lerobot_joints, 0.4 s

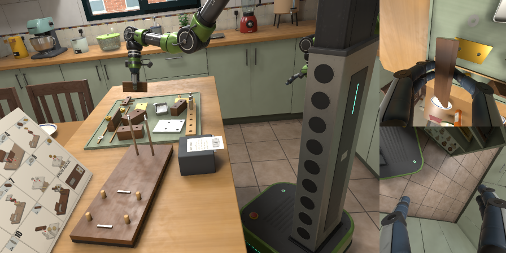R joints 3 -53 126 0 -88 0, 151 -224 856, 42 -2 -91, 91 -4 42, 126, tips 0 -75 146, 12 74 147, -12 74 147. L joints 13 36 61 -26 -107 -47, 674 403 973, 32 3 -95, -81 53 -26, 24, tips 0 21 144, 12 -20 146, -12 -20 147. Torso joints 737. Base. Camera -510 947 1386, 72 -51 -47, -62 -77 -11
{"right_j1.pos": 2.7, "right_j2.pos": -52.9, "right_j3.pos": 126.1, "right_j4.pos": 0.0, "right_j5.pos": -88.4, "right_j6.pos": 0.1, "right_grip.pos": 100, "right_thumb_x.pos": 0.0, "right_thumb_y.pos": -74.9, "right_thumb_z.pos": 145.6, "right_index_x.pos": 11.5, "right_index_y.pos": 73.7, "right_index_z.pos": 146.7, "right_middle_x.pos": -11.5, "right_middle_y.pos": 73.7, "right_middle_z.pos": 146.7, "left_j1.pos": 13.4, "left_j2.pos": 35.9, "left_j3.pos": 61.3, "left_j4.pos": -25.7, "left_j5.pos": -107.2, "left_j6.pos": -46.8, "left_grip.pos": 19, "left_thumb_x.pos": 0.0, "left_thumb_y.pos": 21.1, "left_thumb_z.pos": 144.4, "left_index_x.pos": 11.5, "left_index_y.pos": -20.0, "left_index_z.pos": 146.5, "left_middle_x.pos": -11.5, "left_middle_y.pos": -19.7, "left_middle_z.pos": 146.8, "t1.pos": 737.5, "forward.pos": 0.0, "left.pos": 0.0, "turn_left.pos": 0.0}

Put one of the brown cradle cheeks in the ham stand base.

{"right_j1.pos": 2.6, "right_j2.pos": -52.8, "right_j3.pos": 126.1, "right_j4.pos": 0.0, "right_j5.pos": -88.4, "right_j6.pos": 0.2, "right_grip.pos": 100, "right_thumb_x.pos": 0.0, "right_thumb_y.pos": -74.8, "right_thumb_z.pos": 145.6, "right_index_x.pos": 11.5, "right_index_y.pos": 73.6, "right_index_z.pos": 146.8, "right_middle_x.pos": -11.5, "right_middle_y.pos": 73.6, "right_middle_z.pos": 146.8, "left_j1.pos": 25.8, "left_j2.pos": 28.5, "left_j3.pos": 77.0, "left_j4.pos": -13.6, "left_j5.pos": -108.2, "left_j6.pos": -23.8, "left_grip.pos": 7, "left_thumb_x.pos": 0.0, "left_thumb_y.pos": -1.2, "left_thumb_z.pos": 134.5, "left_index_x.pos": 11.5, "left_index_y.pos": -1.1, "left_index_z.pos": 139.6, "left_middle_x.pos": -11.5, "left_middle_y.pos": 0.6, "left_middle_z.pos": 138.9, "t1.pos": 737.5, "forward.pos": 0.0, "left.pos": 0.0, "turn_left.pos": 0.0}
